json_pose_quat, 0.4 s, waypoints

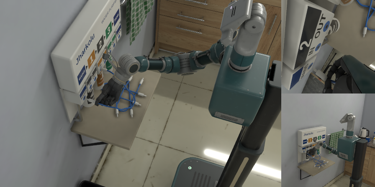R 560 130 232, 28 95 -13, 20 -19 -96, 0, tips 18 40 106, 19 54 108, 6 45 62, -10 44 55, -23 42 50. Camera 102 869 1436, 20 -57 -80, -94 -34 1
{"arm": {"position": [0.560, 0.130, 0.232], "rotation": [0.635, -0.752, 0.014, -0.177], "gripper": 0.000, "thumb": [0.018, 0.040, 0.106], "index": [0.019, 0.054, 0.108], "middle": [0.006, 0.045, 0.062], "ring": [-0.010, 0.044, 0.055], "little": [-0.023, 0.042, 0.050]}}

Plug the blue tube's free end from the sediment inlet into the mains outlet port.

{"arm": {"position": [0.563, 0.127, 0.232], "rotation": [0.634, -0.749, 0.001, -0.192], "thumb": [0.019, 0.055, 0.096], "index": [0.022, 0.038, 0.097], "little": [-0.021, 0.042, 0.050]}}
